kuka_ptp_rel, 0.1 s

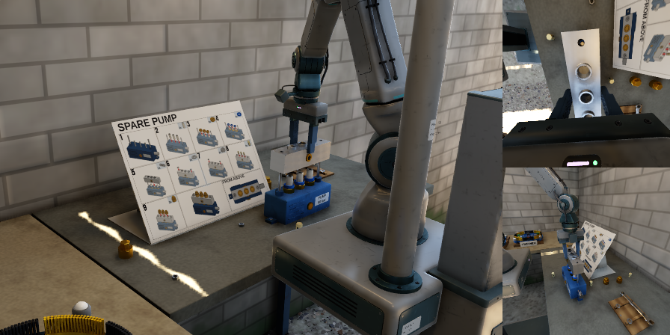R joints -36 16 -55 128 19 43 51, 418 -89 189, 2 -1 -100, 99 13 2, 48. Torso joints 577. Base. Camera -537 845 587, 74 -59 -33, -61 -79 4

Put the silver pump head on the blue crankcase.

PTP_REL {A1 0.35, A2 0.30, A3 0.32, A4 0.19, A5 0.44, A6 -0.39, A7 -0.40}
GRIP(34.2)
